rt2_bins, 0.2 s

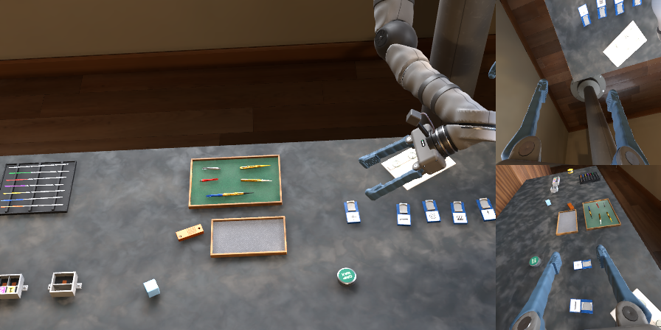R 685 -297 127, 10 -82 -56, -99 -11 0, 76. L 490 40 236, 0 0 -100, -38 -92 0, 124. Camera 1734 -422 1382, -65 -9 -76, -7 100 -6

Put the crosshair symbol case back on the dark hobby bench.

1 128 128 128 128 128 128 100 128 128 128 128 128 128 0
